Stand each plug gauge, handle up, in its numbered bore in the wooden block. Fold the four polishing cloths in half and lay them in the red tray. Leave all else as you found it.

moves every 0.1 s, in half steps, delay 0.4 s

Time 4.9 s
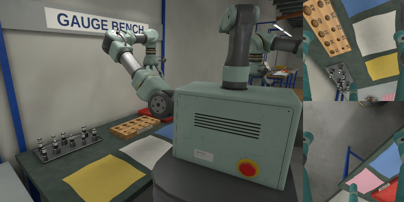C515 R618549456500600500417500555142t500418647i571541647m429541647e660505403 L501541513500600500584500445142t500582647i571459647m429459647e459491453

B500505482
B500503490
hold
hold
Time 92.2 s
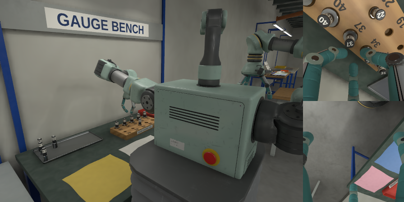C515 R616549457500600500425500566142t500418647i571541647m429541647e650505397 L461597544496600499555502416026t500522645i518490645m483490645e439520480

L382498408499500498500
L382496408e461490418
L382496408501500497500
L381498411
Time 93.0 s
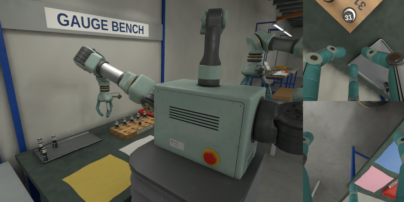C515 R616549457500600500425500566142t500418647i571541647m429541647e650505397 L427595519498600499555500416033t500524647i521488647m479488646e426508453

L382498408
L382498408
L380498409500500500500e477542450
L381498411
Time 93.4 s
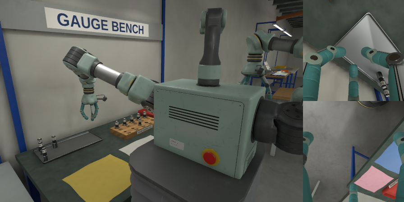C515 R616549457500600500425500566142t500418647i571541647m429541647e650505398 L406596504499600500555500416033t500524647i521488647m479488646e422509440

L386502414502500499500
L396508418
L416522433
L442540452
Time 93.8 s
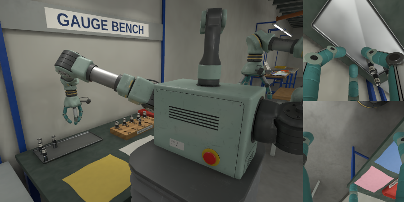C515 R616549457500600500425500566142t500418647i571541647m429541647e650505398 L386596489499600500555500417033t500524647i521488647m479488646e418513430

L468548473
L487542487
L497526495
L501512497
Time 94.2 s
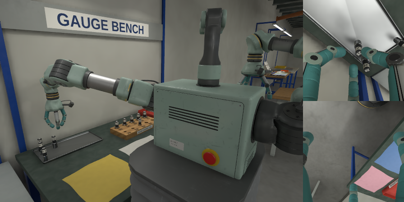C515 R616549457500600500425500566142t500418647i571541647m429541647e650505398 L369597476500600501555500417033t500524647i521488647m479488646e415521425

L501502497
hold
hold
hold
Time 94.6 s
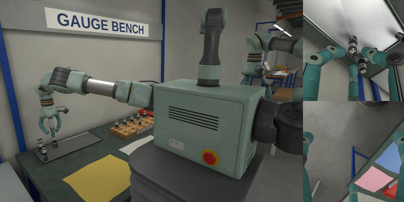C515 R616549457500600500425500566142t500418647i571541647m429541647e650505398 L365604473500600500555500417033t500524647i521488647m479488646e414527425

hold
L502498499
hold
L502498499
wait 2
L501502497
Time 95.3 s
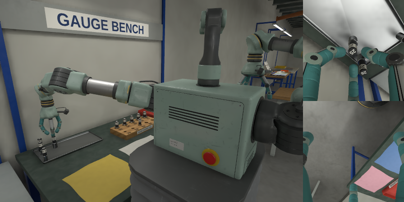C515 R616549457500600500425500566142t500418647i571541647m429541647e650505398 L365605473500600500555500417033t500524647i521488647m479488646e413528425

L502508499
L503520498
L504528499
L503532498
L502532499
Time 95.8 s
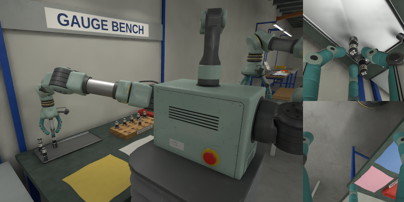C515 R616549457500600500425500566142t500418647i571541647m429541647e650505398 L365605474500600500555500417033t500524647i521488647m479488646e413528425

L501528497
L501522497
L501512497
hold
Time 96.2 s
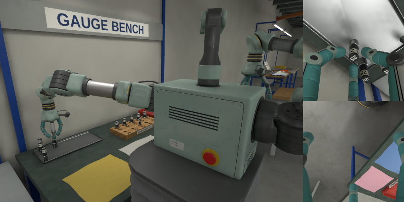C515 R616549457500600500425500566142t500418647i571541647m429541647e650505398 L366610474500600500555500417033t500524647i521488647m479488646e413530426

hold
hold
Lt500495500i496502500m503502500
hold
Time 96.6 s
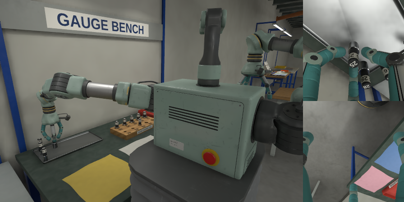C515 R616549457500600500425500566142t500418647i571541647m429541647e650505398 L365614474500600500555500417033t500524647i521488647m479488646e413533426

Lt500494500i495502500m504502500
Lt500494500i495503500m504502500
Lt500495500i496503500m504502500
Lt500494500i495503500m504502500
Lt500494500i495503500m504502500
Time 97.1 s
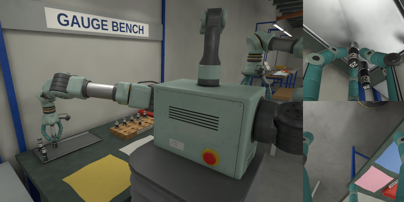C515 R616549457500600500425500566142t500418647i571541647m429541647e650505398 L365614474500600500555500417026t500520647i518490647m481489646e413533426

Lt500498499i498501499m501501500
Lt500491495i488507493m511507494
Lt500482489i478513484m522513485
Lt500477485i472516478m528516478
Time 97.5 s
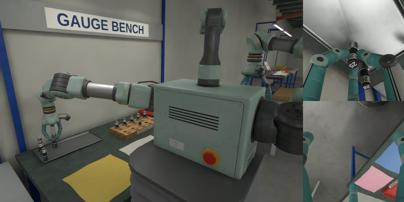C515 R616549457500600500425500566142t500418647i571541647m429541647e650505398 L366614474500600500555500417016t500514647i514492647m485491647e413533426

Lt500478486i473516479m527516479
Li474516480m527516480
Lt500479487
hold
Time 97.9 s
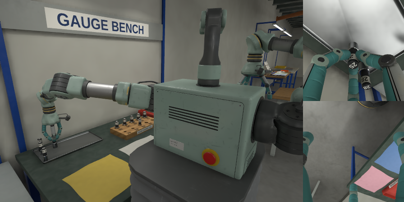C515 R616549457500600500425500566142t500418647i571541647m429541647e650505398 L365614474500600500555500417012t500513646i512493646m486492646e413533426

hold
L501488497
L501478497
L501458497
L501438497
L501416497
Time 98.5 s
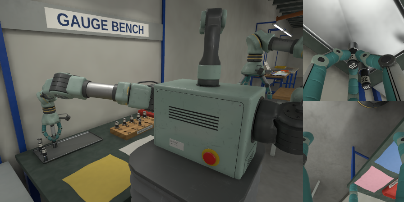C515 R616549457500600500425500566142t500418647i571541647m429541647e650505398 L365614474500600500555500417012t500512646i512493646m487492646e413533426

L502402496
L507396500
L520400508
L548426526
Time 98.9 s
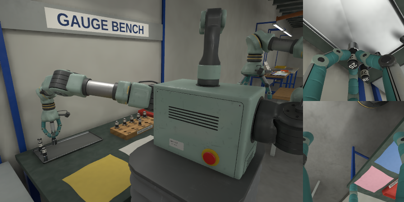C515 R616549457500600500425500566142t500418647i571541647m429541647e650505398 L365608474500600500555500417012t500512646i512493646m487492646e413530425

L578454542
L604480556
L614492561
L618496563
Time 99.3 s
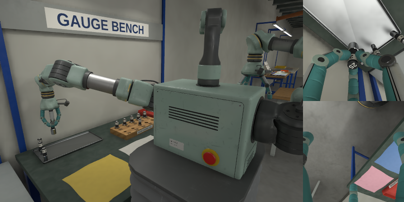C515 R616549457500600500425500566142t500418647i571541647m429541647e650505398 L367592475500600500555500417012t500512646i512493646m487492646e415521425

L618496563
L621496564
L621496564
L619496565
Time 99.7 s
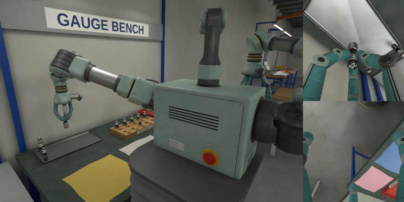C515 R616549457500600500425500566142t500418647i571541647m429541647e650505398 L383589484499600500555500417012t500512646i512493646m487492646e418512425

L618496563
L618496563
L618496563
L619496565
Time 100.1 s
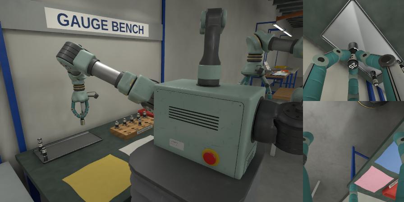C515 R616549457500600500425500566142t500418647i571541647m429541647e650505398 L402589495499600500555501417012t500512646i512493646m487492646e422505431

L619498565e530496574
L619498565
L618498563
L618496563
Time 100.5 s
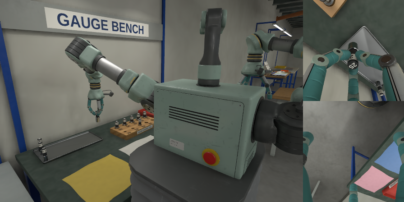C515 R616549457500600500425500566142t500418647i571541647m429541647e650505398 L421588506499600500555501417012t500512646i512493646m487492646e426500440

L618494563
L620496562
L618496563
L618496563501500497500
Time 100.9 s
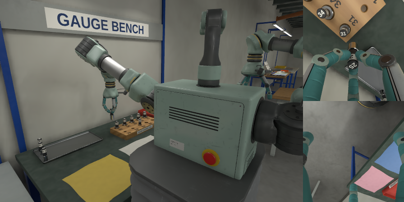C515 R616549457500600500425500566142t500418647i571541647m429541647e650505397 L437589516499600500555500417012t500512646i512493646m487492646e431499452

L618496563
L618496563
L616496563
L609496560i474515481
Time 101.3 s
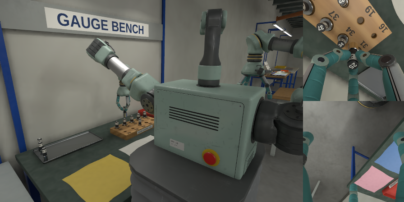C515 R616549457500600500425500566142t500418647i571541647m429541647e650505397 L459589528499600500555500417012t500512646i512493646m487492646e439499465

L597500553
L577512540
L555526526
L530538513
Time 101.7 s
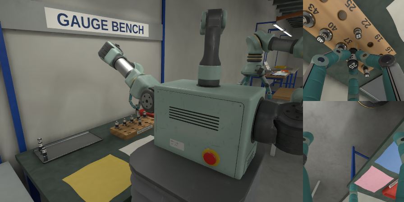C515 R616549457500600500425500566142t500418647i571541647m429541647e650505397 L476588537500600500555500417012t500512646i512493646m487492646e448502478

L512546504
L503552498
L501552497
L501544497
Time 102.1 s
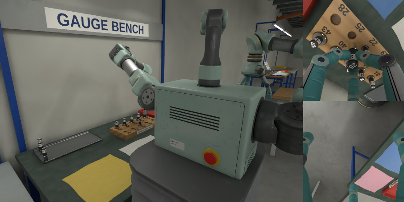C515 R616549457500600500425500566142t500418647i571541647m429541647e650505397 L490591546500600500555500417012t500512646i512493646m487492646e458504487

L501532497
L499516496
L499506496
L499498496
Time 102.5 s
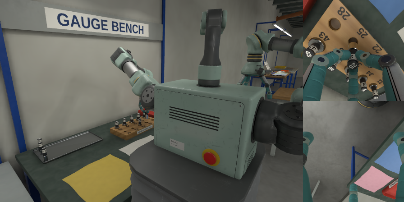C515 R616549457500600500425500566142t500418647i571541647m429541647e650505397 L491600546500600500555500417012t500512646i512493646m487492646e460508491

hold
hold
Lt499480488m528516479
hold
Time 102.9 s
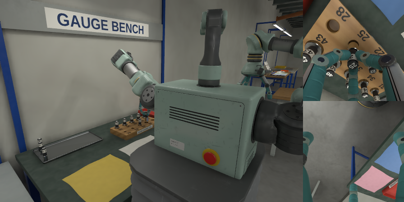C515 R616549457500600500425500566142t500418647i571541647m429541647e650505397 L491604546501600500555500417012t500512646i512493646m487492646e460510492

L499494496
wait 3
L499496496499500503500
L502498496
L502500496
L502502496499500503500
L499502496
L499502496501500504500
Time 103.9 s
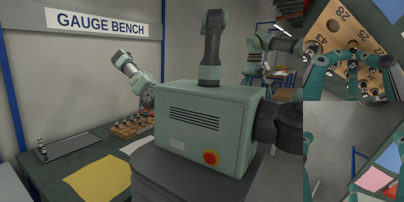C515 R616549457500600500425500566142t500418647i571541647m429541647e650505397 L491604546500600500555500416012t500512646i512493646m487492646e460510492

L499502496
L501504497
L501506497
L501506497
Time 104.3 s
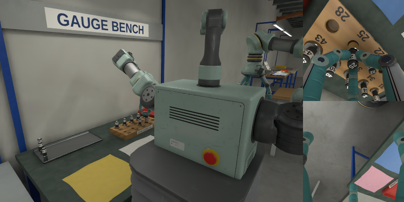C515 R616549457500600500425500566142t500418647i571541647m429541647e650505397 L491605546499600500555500416012t500512646i512493646m487492646e461510493

L499506496
L499504496
hold
hold
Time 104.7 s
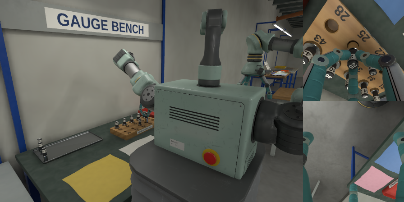C515 R616549457500600500425500566142t500418647i571541647m429541647e650505397 L491606546497600500555501416012t500512646i512493646m487492646e462510493

hold
L501498497
L501502497
L501506497
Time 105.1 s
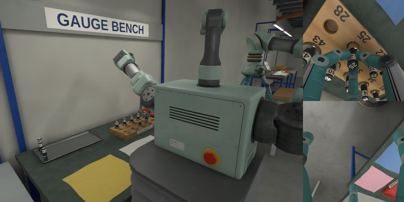C515 R616549457500600500425500566142t500418647i571541647m429541647e650505397 L491608546497600500555501417012t500512646i512493646m487492646e462511494

L499510496
L499512496
L499514496
L499512496
L499508496
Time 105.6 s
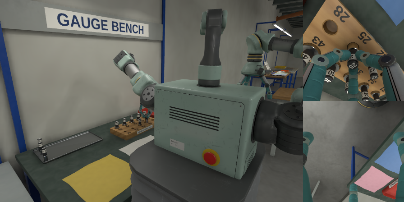C515 R616549457500600500425500566142t500418647i571541647m429541647e650505397 L491609546497600500555501416012t500512646i512493646m487492646e463512494

hold
hold
L501496497
hold
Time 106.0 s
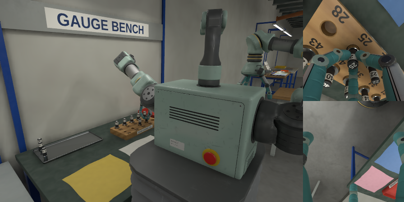C515 R616549457500600500425500566142t500418647i571541647m429541647e650505397 L491611546497600500555501416012t500512646i512493646m487492646e463513495

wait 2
L499496496t500490495i486508492m515509491
Lt500499500i499500500m501500500
Lt500501500i501499500m499499500
Lt500502500i502499500m498499500
Lt500503499i503499499m498499499
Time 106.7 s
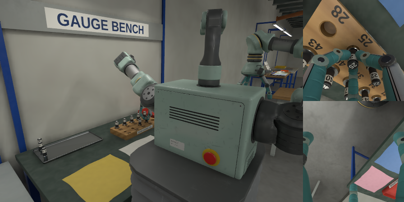C515 R616549457500600500425500566142t500418647i571541647m429541647e650505397 L491612546497600500555501416012t500512646i512493646m487492646e463514495

Lt500510500i507496500m494497500
Lt500510500i507496500m492496500
Lm495497501
Lm499499500
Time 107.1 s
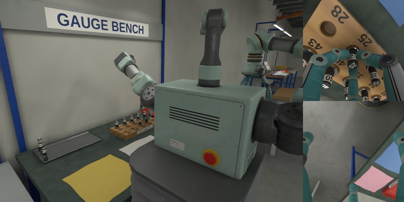C515 R616549457500600500425500566142t500418647i571541647m429541647e650505397 L491612546497600500555501416017t500515646i514491646m484490646e463514495

hold
hold
Lm500501500
hold
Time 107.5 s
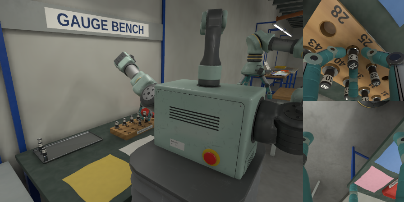C515 R616549457500600500425500566142t500418647i571541647m429541647e650505397 L491612546497600500555501416034t500525646i521488646m478487646e463514495

hold
L501488497t500499500i498501500m502501500
L501478497t500492497i491506496m510505496
L501456497t500498499i497502499m503502499
L497438492t500492497i490506496m510506496
L482422480t500501501i500500501m500500501
L461418463t500495499i494503498m507504498
L434438440t500505503i507496503m494496503
L411464420
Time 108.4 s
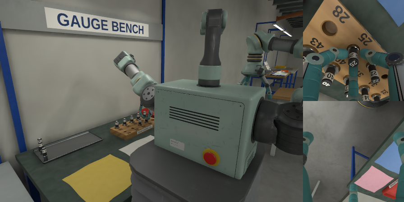C515 R616549457500600500425500566142t500418647i571541647m429541647e650505397 L491610546497600500555501417022t500520645i516491644m484490644e463512494

L396486408t500505502
L390496402499500498500
L390498402
L389498401m499500500
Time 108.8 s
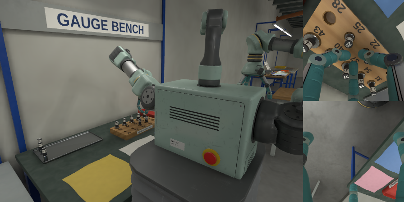C515 R616549457500600500425500566142t500418647i571541647m429541647e650505397 L487598542498600500555502416016t500518645i513492644m487493644e456506487

L391498400
L391498400
L390498402
L390498402
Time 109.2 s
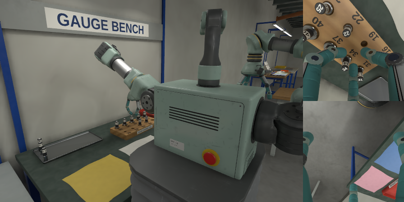C515 R616549457500600500425500566142t500418647i571541647m429541647e650505397 L470597528499600501555501416029t500523647i520489646m481489646e443502473

L390498402
L390498402500500500500e461500401
L390498402
L390498402
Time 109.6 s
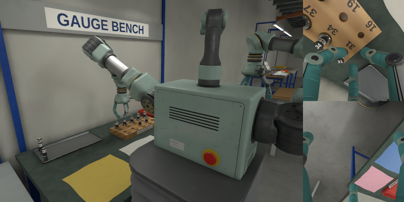C515 R616549457500600500425500566142t500418647i571541647m429541647e650505397 L452597513499600500555501416030t500523647i520489646m480489646e435497457

L389496401
L390496402
L390496402e476524406
L390498402499500498500
